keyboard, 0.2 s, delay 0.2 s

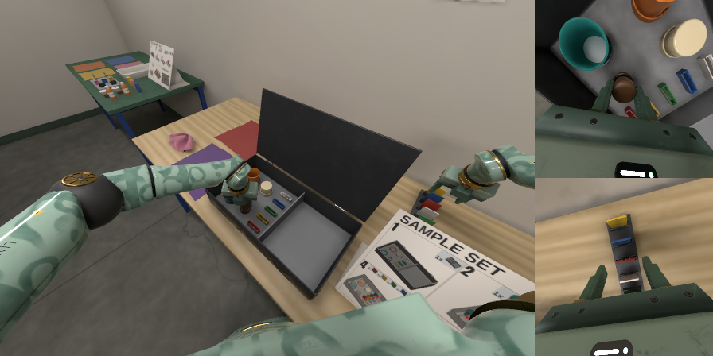R 604 485 362, 26 93 27, 73 -1 -68, 62. L -87 555 377, 1 98 18, 100 1 -9, 37. Base. Head -12 48. Camera 613, 0 74 67, 100 0 0

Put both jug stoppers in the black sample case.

L> a1 f5 x6
